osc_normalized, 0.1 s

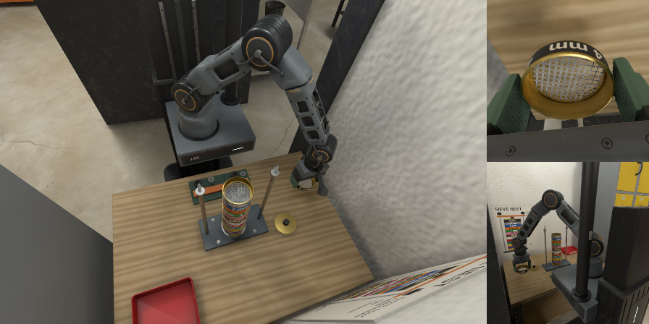R 379 318 97, 0 0 -100, -1 -100 0, 81. Base. Camera 689 -90 807, -52 25 -82, 33 94 8

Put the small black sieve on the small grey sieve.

[-0.003, -0.067, 0.071, 0.000, 0.000, 0.000, -0.52, 0.000, 0.000, 0.000]
